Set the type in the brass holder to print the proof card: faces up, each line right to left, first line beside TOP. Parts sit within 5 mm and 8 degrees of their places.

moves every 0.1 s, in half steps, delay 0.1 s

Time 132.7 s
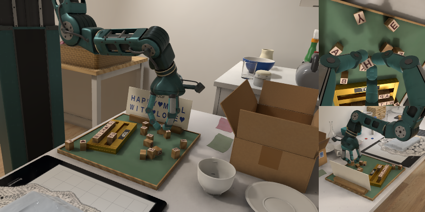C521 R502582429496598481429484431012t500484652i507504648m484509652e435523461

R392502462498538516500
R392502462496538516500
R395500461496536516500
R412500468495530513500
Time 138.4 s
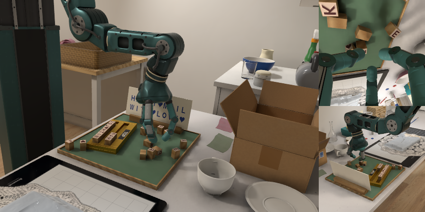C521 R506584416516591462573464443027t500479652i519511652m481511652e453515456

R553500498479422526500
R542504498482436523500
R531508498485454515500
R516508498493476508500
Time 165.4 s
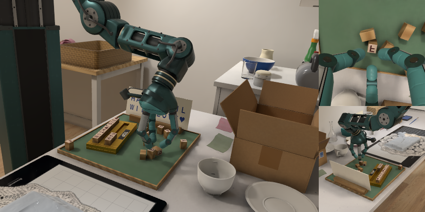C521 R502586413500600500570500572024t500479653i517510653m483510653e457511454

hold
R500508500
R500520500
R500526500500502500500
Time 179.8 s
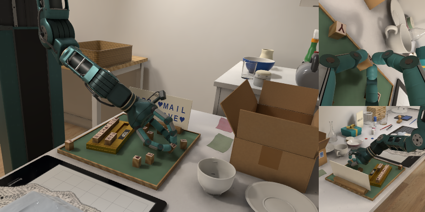C521 R513588418579540453472455415013t500483652i508505649m485509652e419527469

R501516498
R502512501
R502508501
hold
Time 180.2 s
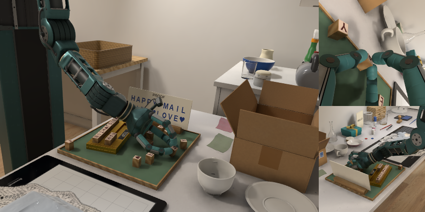C521 R514591418581534452470453417013t500483652i508505649m485509652e420527468

R500502500
hold
hold
Rt500505498m506497497
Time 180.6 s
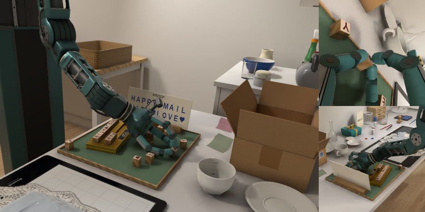C521 R514591418581534452470453417013t500483652i508505649m485509652e420527468

Rt500501500m501499500
Rt500499500i501500500m499500500
Rt500499500i502501500m499501500
Rt500498499i503501500m498501499
Rt500498499i503502500
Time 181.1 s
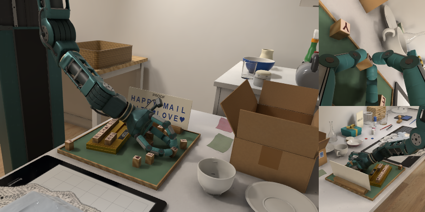C521 R514591418581534452470453417016t500481653i509505649m483510653e420527468

Rt500497500m498501500
Rt500498500i503502501
Ri504503502
Ri505503503
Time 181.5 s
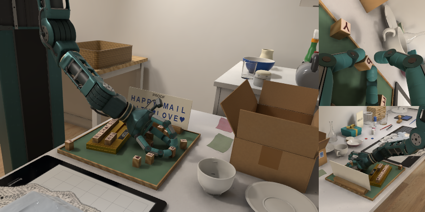C521 R514591418581534452470453417021t500478652i512507649m482511652e420527468

R503500499i505503502
Ri503502502
R503500499i502501501
hold
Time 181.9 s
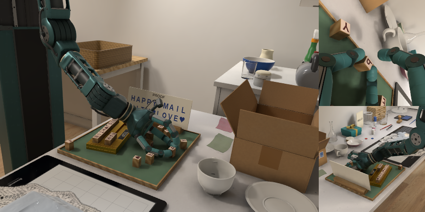C521 R514591418581534452470453417026t500478652i518510652m481511652e421527467

hold
R501498498
R501496498
R501490498
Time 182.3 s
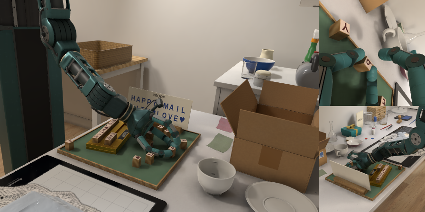C521 R514591418581534452470453417026t500478652i518510652m481511652e421527467

R500484500
R499476502
R498474504503500503500
R494480508513500521500t500503499i496498498m505497498
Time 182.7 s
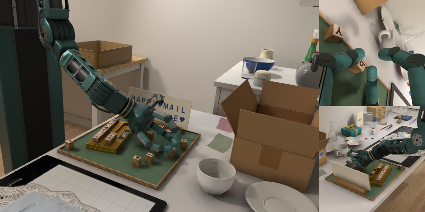C521 R514586418580535452471453416026t500478652i518510652m481511652e418527469

R487490512526500541500t500501500i500500501m501500500
R479494515535500558500t500502499i497498499m503498499
R476496516540502566500t500499501i502501501m498501501
R476496516543502569500
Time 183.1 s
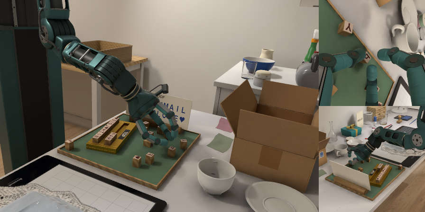C521 R510586422560572465486466407021t500480652i516509652m484509652e422527467

R476496516542502571500
R476498516544502572500
R478498517543502569500
R483500515535500558500
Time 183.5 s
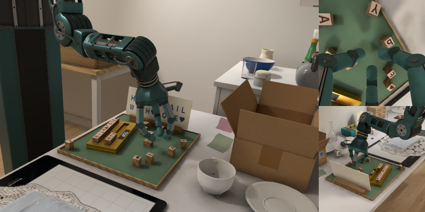C521 R503586426514599491496492400025t500479653i518510652m482510652e442519453

R488502513526500543500
R493500508516500524500
hold
hold
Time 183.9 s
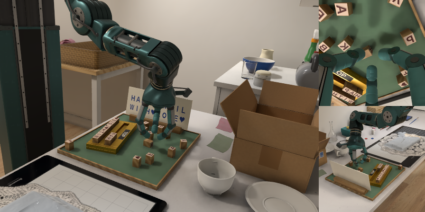C521 R501586428494600504496504400025t500479653i518510652m482510652e452511446

hold
R500516500
R500532500
R503534499
